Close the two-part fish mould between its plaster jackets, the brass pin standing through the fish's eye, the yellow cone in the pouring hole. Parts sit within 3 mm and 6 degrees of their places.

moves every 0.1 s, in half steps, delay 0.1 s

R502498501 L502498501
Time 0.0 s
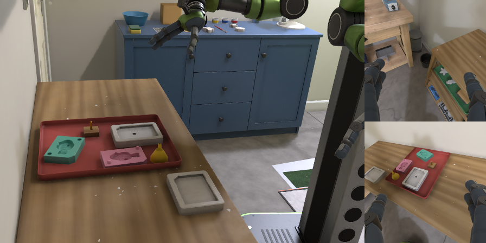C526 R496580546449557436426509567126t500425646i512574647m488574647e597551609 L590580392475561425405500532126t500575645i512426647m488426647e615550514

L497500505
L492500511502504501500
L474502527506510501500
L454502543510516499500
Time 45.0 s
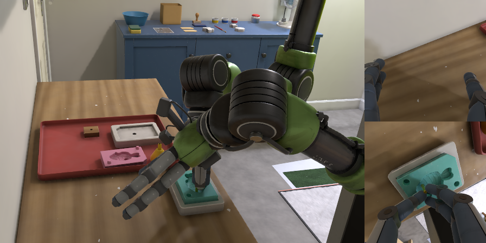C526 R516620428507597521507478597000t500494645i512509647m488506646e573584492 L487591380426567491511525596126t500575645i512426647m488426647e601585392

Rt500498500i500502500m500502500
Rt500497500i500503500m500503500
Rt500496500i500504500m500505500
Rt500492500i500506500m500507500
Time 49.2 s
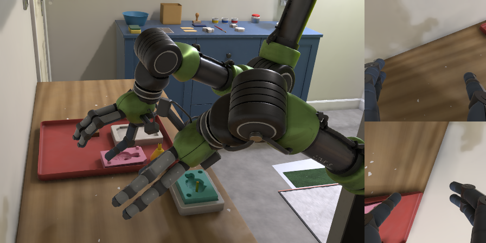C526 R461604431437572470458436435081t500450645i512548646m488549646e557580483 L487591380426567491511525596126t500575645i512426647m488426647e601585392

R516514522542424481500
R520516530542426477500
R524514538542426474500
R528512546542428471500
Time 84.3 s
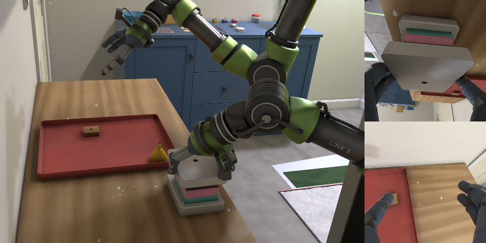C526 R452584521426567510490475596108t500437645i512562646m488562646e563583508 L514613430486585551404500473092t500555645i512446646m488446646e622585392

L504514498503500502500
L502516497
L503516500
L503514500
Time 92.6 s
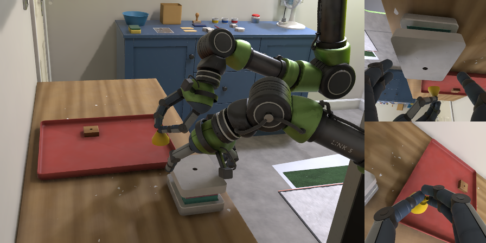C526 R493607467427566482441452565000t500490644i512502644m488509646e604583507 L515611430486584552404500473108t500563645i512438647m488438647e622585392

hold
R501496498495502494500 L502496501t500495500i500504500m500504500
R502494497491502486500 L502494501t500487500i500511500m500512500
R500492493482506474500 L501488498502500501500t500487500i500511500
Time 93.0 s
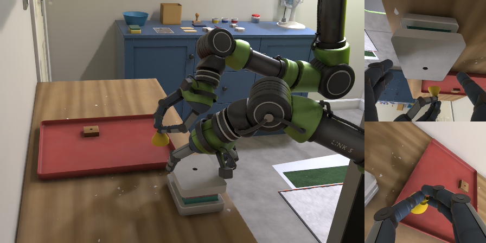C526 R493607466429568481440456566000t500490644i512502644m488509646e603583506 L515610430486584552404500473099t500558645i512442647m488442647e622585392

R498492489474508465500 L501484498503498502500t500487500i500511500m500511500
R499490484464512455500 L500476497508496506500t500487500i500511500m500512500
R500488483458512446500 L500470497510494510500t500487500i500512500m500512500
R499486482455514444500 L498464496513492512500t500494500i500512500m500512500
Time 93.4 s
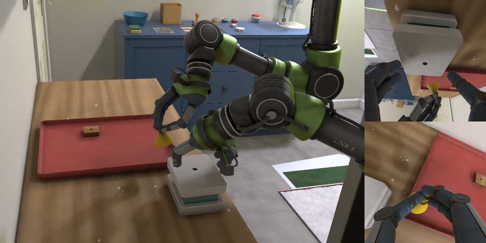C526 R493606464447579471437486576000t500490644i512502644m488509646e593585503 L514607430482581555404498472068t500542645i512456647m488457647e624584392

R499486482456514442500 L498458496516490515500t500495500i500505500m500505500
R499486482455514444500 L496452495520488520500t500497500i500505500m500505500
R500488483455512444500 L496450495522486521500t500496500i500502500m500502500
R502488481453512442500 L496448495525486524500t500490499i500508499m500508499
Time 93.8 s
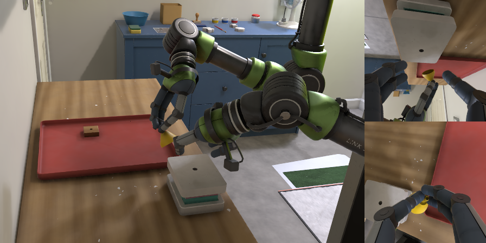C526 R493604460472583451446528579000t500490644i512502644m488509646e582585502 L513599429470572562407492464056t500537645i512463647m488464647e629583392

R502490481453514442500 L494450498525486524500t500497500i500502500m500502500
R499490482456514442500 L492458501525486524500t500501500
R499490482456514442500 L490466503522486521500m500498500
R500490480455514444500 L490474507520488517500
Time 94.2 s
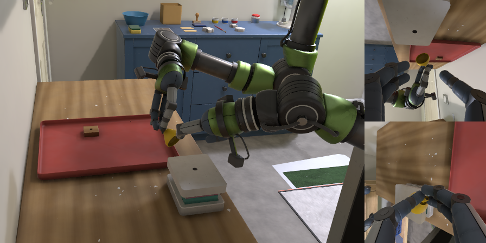C526 R493602456496572431469565570000t500490644i512502644m488509646e575585502 L511591429455558568412485455051t500534645i512466647m488466647e635582392

R502492481455514444500 L490480510515492514500
R502492481455514444500 L489488512510494510500
R502492481455514444500 L490494513507496508500
R502494481458514449500 L490500513
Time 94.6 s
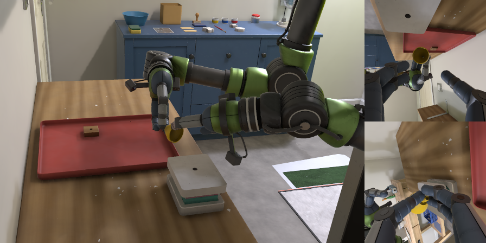C526 R493600452511549414502587549000t500491644i512502644m488509646e574585502 L509588431448549570415483450053t500535645i512466647m488466646e636581391

R503496482463512452500 L492504514503498502500
R504496488472510464500 L494504511
R503496492481506476500 L497504508
R504498495490504487500
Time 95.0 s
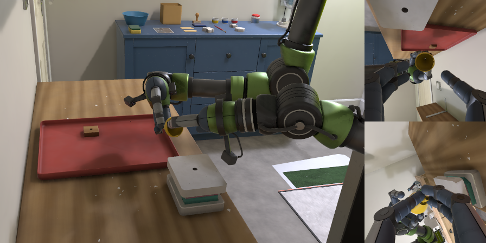C526 R494599450515529405526591532000t500491644i512502644m488509646e575585502 L507589433447548570416482449053t500535645i512465647m488466646e635582391

hold
R503500500
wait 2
L498502506
L493506512
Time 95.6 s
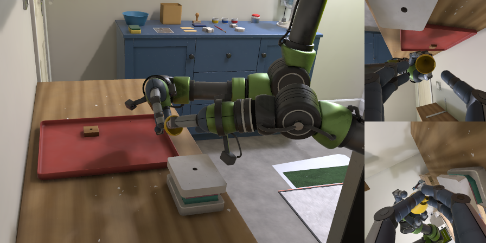C526 R494599449515526405529591530000t500491644i512502644m488509646e575585502 L507589433447548570416482449053t500535645i512465647m488466646e635582391

L486512522500502500500
L481518528
L480518530
L485516526
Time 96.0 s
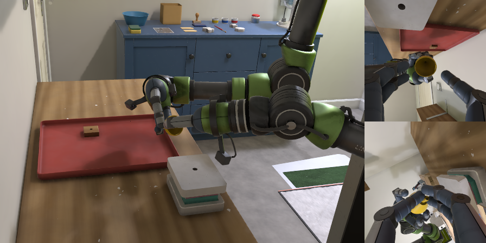C526 R494599449515526405529591530000t500491644i512502644m488509646e575585502 L504591437448548571415482450053t500535645i512465647m488466646e631583390

L490512520
L493506512
hold
hold
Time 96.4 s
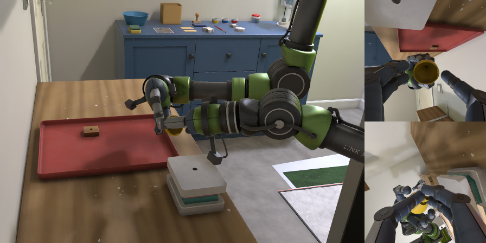C526 R494599449515526405529591530000t500491644i512502644m488509646e575585502 L502593440448548571415482450053t500535645i512465647m488466646e628583390

hold
L503500500t500496500i500504500m500504500
Lt500495500i500505500m500505500
Li500505500
Lt500495500i500505500m500505500
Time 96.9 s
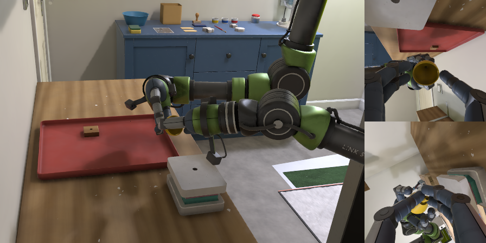C526 R494599449515526405529591530000t500491644i512502644m488509646e575585502 L502594440448548571415482450045t500531645i512469647m488469646e628583390

Lt500495500i500505500m500505500
Lt500499500i500506500m500505500
Lt500502500i500506500m500505500
Lt500499500i500501500m500501500
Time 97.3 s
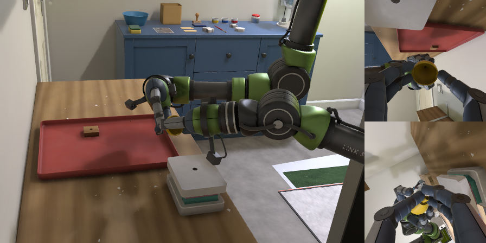C526 R494599449515526405529591530000t500491644i512502644m488509646e575585502 L502594440448548571415483450039t500530645i512475647m488474647e628583390

Lt500494499i500501499m500501500
Lt500490498i500503499m500502499
Lt500489497i500506498m500505498
Lt500491498m500506498
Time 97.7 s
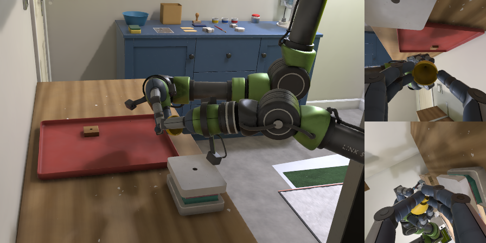C526 R494599449515526405529591530000t500491644i512502644m488509646e575585502 L502594440448548571415482450036t500527645i512474647m488474646e628583390

Rt500504498i500501500 Li500507498m500507498
Rt500501499i500502501m500494498
Rt500501500i500503501m500495498
Rt500501500
Ri500501501m500497499
Rt500501500i500499500m500499500
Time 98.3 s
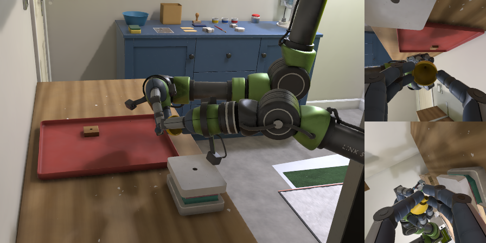C526 R494599449515526405529591530000t500489645i512505645m488508646e575585502 L501594440448548571415482450035t500527645i512475646m488475646e628583390

Rt500500499i500499499m500501500
Rt500498499i500501499m500502500
Rt500496500i500503500m500503500
Rt500495500i500505500m500504500
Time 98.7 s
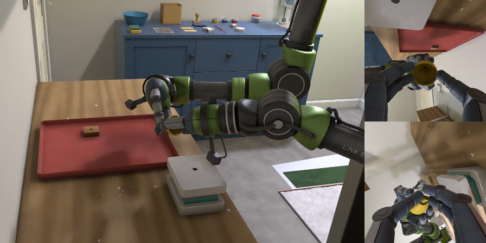C526 R494599449515526405529591530004t500487644i512505644m488511647e575585502 L502594440448548571415482450035t500527645i512475646m488475646e628583390

Ri500509502m500507500
Rt500497501i500509502m500505500
hold
Ri500504501
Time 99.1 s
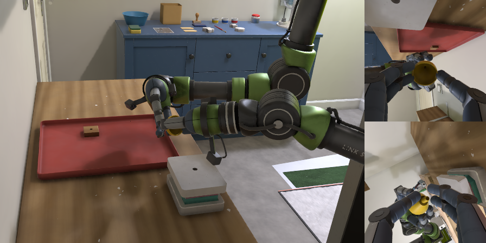C526 R494599449515526405529591530015t500483645i512514646m488516647e575585502 L502594440448548571415483450035t500527645i512475646m488475646e628583390

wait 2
R502498501i500501500
R501496506
R498494516502500501500 L502498501498500499500
R493490532506500505500 L503498500497500498500
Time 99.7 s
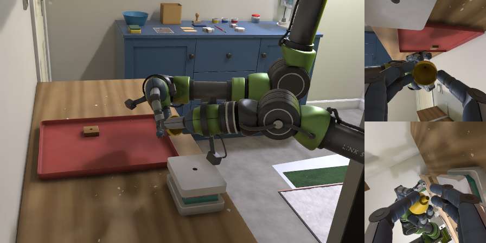C526 R494599450515527405529591530017t500483646i512516646m488517647e575585502 L502594440448548571415483450035t500527645i512475646m488475646e628583390

R486484552513502510500 L506498499492502494500
R473478572524504521500 L510498497483504490500
R461474588539504532500 L512498497472504484500
R450472597553506542500 L516496495462506477500
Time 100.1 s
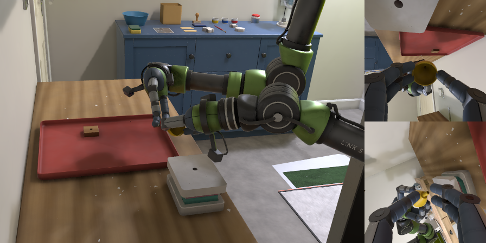C526 R489596462509540409520589541017t500483646i512516646m488517647e572585504 L503594440452557567414483453035t500527645i512475646m488475646e626584390

R443470600563508550500 L520496493453508472500
R440472600566508552500 L522496491448508469500
R440472600568508553500 L524498491447508468500
R441474598569508552500 L524498491447508468500
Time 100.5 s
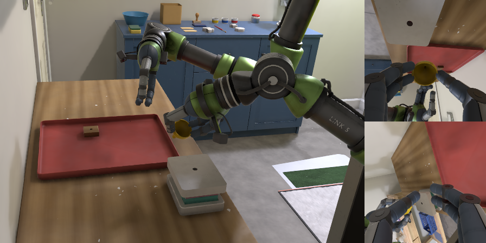C526 R478592480488571431497569572017t500483646i512516646m488517647e565584507 L506594438467581548409486461035t500527645i512475646m488475646e616585392

R441474598569508552500 L523498492448508466500
R442474597568508553500 L523498492448510466500
R442476597568508553500 L522500494450508467500
R442476597568510553500 L522508494456508472500
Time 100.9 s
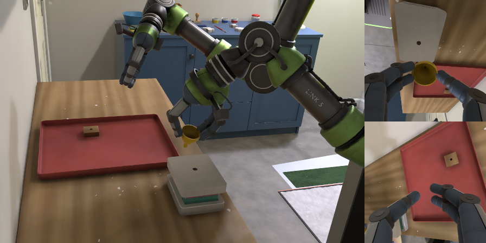C526 R466588498459585465485531594017t500483646i512516646m488517647e561583509 L510595436487597520405494469035t500527645i512475646m488475646e602585398

R444478595568510553500 L519514494462506477500
R447480588563508550500 L515520496473504482500
R455482576558506543500 L511522496481504488500
R465486556543506532500 L507520498
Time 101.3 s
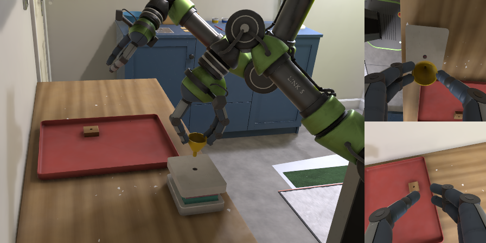C526 R456585515434575499487489599017t500483646i512516646m488517647e562583509 L513598435499600502404500473035t500527645i512475646m488475646e596584402

R476490539530504523500 L504516498
R487496520515504514500
R497498508507502508500 L501504498
hold
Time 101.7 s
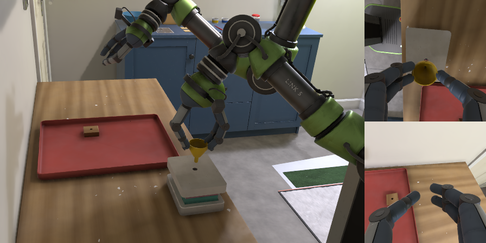C526 R452584521426567510491475596017t500483646i512516646m488517647e563583508 L513600435500600500404500474035t500527645i512475646m488475646e597584401

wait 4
L502498497
R504496498
hold
hold
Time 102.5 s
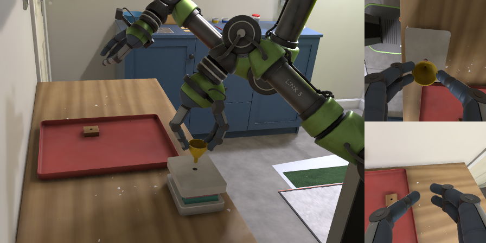C526 R452584521426566511491475596017t500483646i512516646m488517647e564583508 L513600435500600500404500474035t500527645i512475646m488475646e597584401

hold
L501504498500500497500
L501510498
L500516497501500496500
L500520497
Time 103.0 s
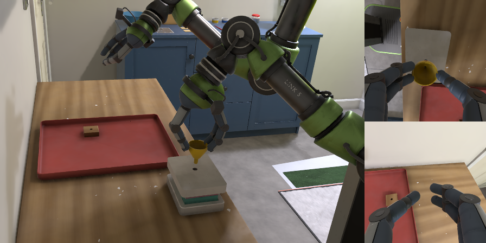C526 R452583521426566511491475596017t500483646i512516646m488517647e564583508 L513601435501600500404501474035t500527645i512475646m488475646e597584401

L501520498
L503518500501500498500
L503516500
L502516497
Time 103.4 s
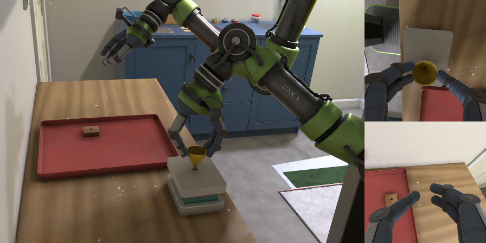C526 R452583521426566511491475596017t500483646i512516646m488517647e564583508 L513605435503600501404503474035t500527645i512475646m488475646e597584401

L502516497
L502514497
L503512500
L503508500
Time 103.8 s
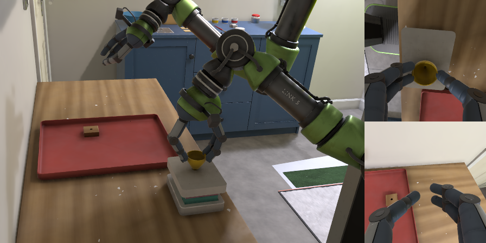C526 R452583521426566511491475596017t500483646i512516646m488517647e564583508 L513608434503600501404503474035t500527645i512475646m488475646e598585400

hold
hold
hold
Rt500492500i500508500m500508500 Lt500496499i500503499m500503499
Rt500483500i500517500m500516500 Lt500499500i500501500m500501500
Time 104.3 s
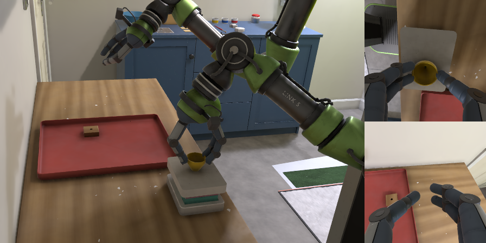C526 R452583521426566511491475596019t500481646i512518646m488518647e564583508 L513608435503600501404503474035t500527645i512475646m488474646e599585400

Rt500476500i500524500m500523500 Lt500502500i500499500m500498500
Rt500473500i500527500m500527500 Lt500503500i500497500m500497500
Ri500520500 Lt500504500i500496500m500496500
Lt500508500i500491500m500492500
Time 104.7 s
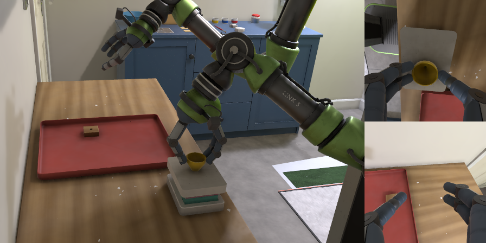C526 R452583521426566511491475596075t500453646i512545647m488545647e564583508 L513609435503600501404503474041t500530645i512472646m488472646e599585400

Rm500505499 Lt500515500i500484500m500484500
Lt500519500i500480500m500480500
hold
Li500491500m500491500
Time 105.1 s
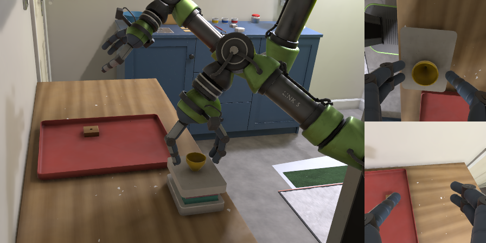C526 R452583521426566511491475596084t500449646i512550647m488550646e564583508 L513609435503600501404503474078t500548645i512453647m488453646e599585400

hold
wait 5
L501494498
L503486500
L509472502502502504500
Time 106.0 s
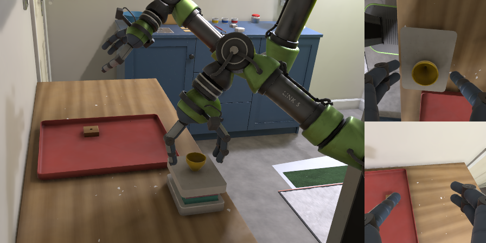C526 R452583521426566511491475596084t500449646i512550647m488550646e564583508 L513608435503600501404503474084t500551645i512450647m488450646e598585400

L520460510505506514500
L538454519512514527500
L562456531520522543500
L580462540528530556500
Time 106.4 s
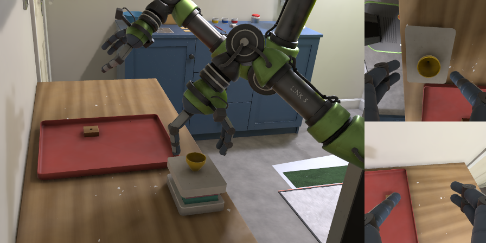C526 R452584521426567511491475596084t500449646i512550647m488550646e564583508 L516602437493600506402495479084t500551645i512450647m488450646e607585396

L594466548532536567500
R502498497 L596470549534538568500
L592474547534538565500
L577480540529532554500
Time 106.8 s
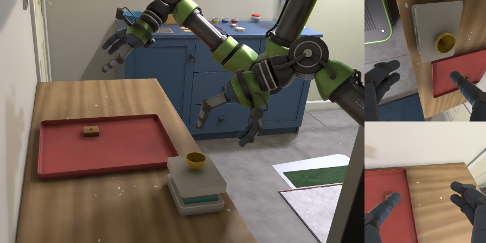C526 R452583521426566511491475596084t500449646i512550647m488550646e564583508 L531595446460587527409460494084t500551645i512450647m488450646e631580372

L560486533522526541500
L538492523514518525500
L520498513
hold
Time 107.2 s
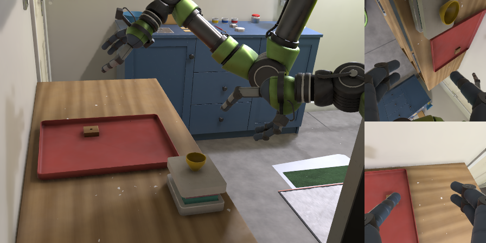C526 R452583520426566511491474596084t500449646i512550647m488550646e564583508 L540593451446572544420440500084t500551645i512450647m488450646e636574359

hold
hold
hold
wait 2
R503498502
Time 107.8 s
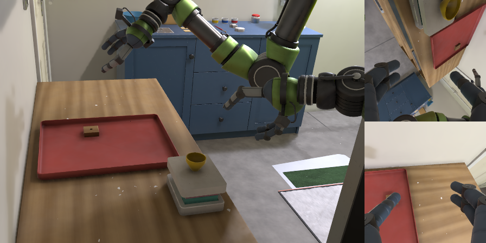C526 R452584521426566511491475596084t500449646i512550647m488550646e564583508 L540593452446571545421439501084t500551645i512450647m488450646e636574358

hold
hold
hold
hold
hold
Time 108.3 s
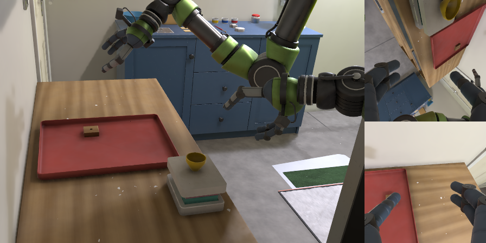C526 R452584521426566511491475596084t500449646i512550647m488550646e564583508 L540593452446571545421439501084t500551645i512450647m488450646e636574358

hold
hold
hold
hold
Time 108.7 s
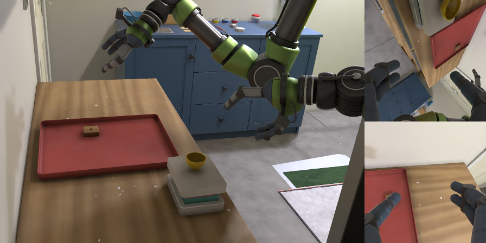C526 R452584521426566511491475596084t500449646i512550647m488550646e564583508 L540593452446571545421439501084t500551645i512450647m488450646e636574358

hold
hold
hold
hold
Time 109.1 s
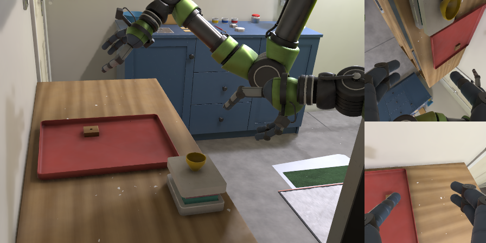C526 R452583521426566511491475596084t500449646i512550647m488550646e564583508 L540593452446571545421439501084t500551645i512450647m488450646e636574358

done
